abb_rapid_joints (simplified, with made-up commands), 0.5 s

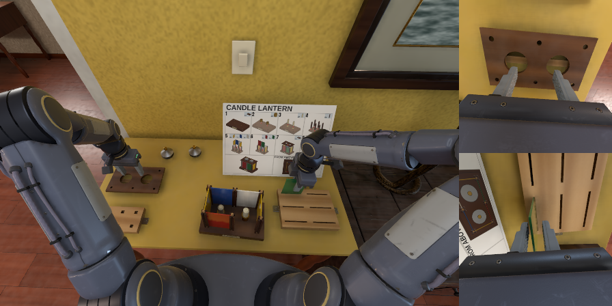R joints 24 33 29 112 -48 51 -53, 420 -220 893, 0 0 -100, -100 0 0, 22. L joints 9 35 -23 94 -7 44 -22, 457 404 873, 0 0 -100, -1 100 0, 60. Torso joints 521. Base. Camera 49 4 1528, 62 3 -78, 5 -100 0
T_ROB_R: MoveAbsJ [23.6,32.6,29.3,112.4,-48.0,50.8,-53.1], v10, fine, tool0;
T_ROB_R: g_MoveTo 22.3;
T_ROB_L: MoveAbsJ [8.5,35.2,-23.0,93.9,-6.8,43.8,-21.6], v10, fine, tool0;
T_ROB_L: g_MoveTo 59.6;
Set_torso [520.7];
Set_base [0.0,0.0,0.0];

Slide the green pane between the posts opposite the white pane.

T_ROB_R: MoveAbsJ [23.5,33.0,29.0,112.7,-48.8,50.1,-52.9], v10, fine, tool0;
Set_base [0.1,0.0,0.0];
